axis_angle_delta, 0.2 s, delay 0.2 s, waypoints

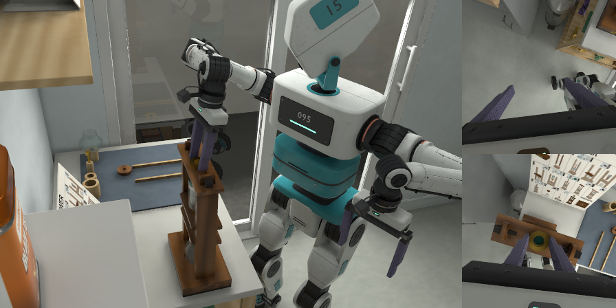R 505 -77 399, 16 -5 -98, -28 -96 1, 51. L 329 369 267, 0 0 -100, 0 -100 0, 128. Base. Camera 1129 647 1042, -60 -58 -54, -72 69 5

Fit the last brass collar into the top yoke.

right position: 0.0 0.0 0.0; rotation: 0.55 -0.01 -0.83 0.3; gripper: 6.6
left position: 0.0 0.0 0.0
base: 0.0 0.0 0.0
